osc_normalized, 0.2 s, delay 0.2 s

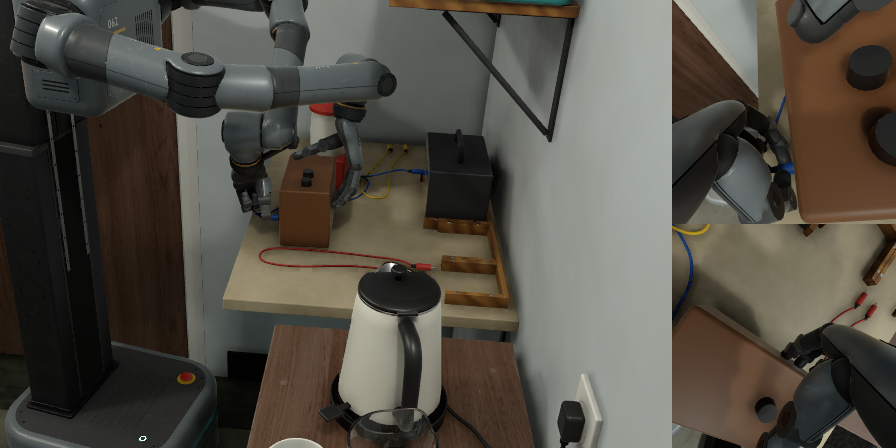R 524 -2 129, -67 -27 -69, 72 -3 -69, 96, tips 17 -13 122, 29 103 124, 6 107 125, -18 107 122. L 432 -49 38, 33 -17 -93, 51 -80 32, 0, tips 17 -34 107, 25 -54 109, 6 -45 63, -14 -43 56. Base. Camera 929 -1372 798, -23 85 -48, 96 28 5

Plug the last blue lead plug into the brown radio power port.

[-0.008, -0.004, 0.002, 0.000, 0.000, 0.000, -0.80, 0.000, 0.000, 0.000, -0.001, -0.008, 0.004, 0.000, 0.000, 0.000, 0.000, 0.000, 0.000, 0.019, 0.003, 0.000, 0.000, 0.000, 0.000, 1.00, 0.000, 0.000, 0.000, 0.000, 0.000, 0.000, 0.000, 0.000, 0.000, 0.000, 0.000, 0.000, 0.000, 0.000, 0.000]
